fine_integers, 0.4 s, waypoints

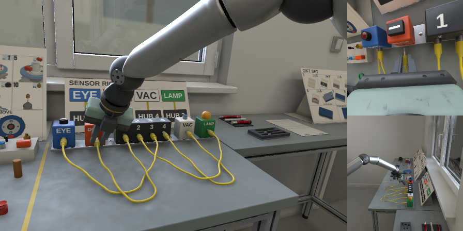R 524 -604 45, 25 -44 -86, -96 1 -28, 13. Camera 573 4 296, -39 -88 -27, -92 38 9
52407,-60367,4514,19911,-21371,7667,1330

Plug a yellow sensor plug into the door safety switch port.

52464,-61148,4538,19915,-21370,7669,0
